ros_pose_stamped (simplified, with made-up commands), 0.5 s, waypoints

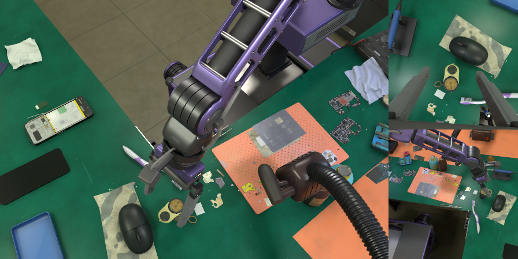R 607 301 102, 36 7 -93, 14 -99 -2, 80. Camera 695 508 738, -31 -41 -86, -79 62 -1
pose: {position: {x: 0.6066, y: 0.3009, z: 0.1023}, orientation: {x: -0.980, y: -0.069, z: -0.187, w: 0.021}}
gripper: {position: 0.0800}

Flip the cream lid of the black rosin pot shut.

pose: {position: {x: 0.6097, y: 0.3010, z: 0.0906}, orientation: {x: -0.984, y: -0.072, z: -0.164, w: 0.016}}
gripper: {position: 0.0400}
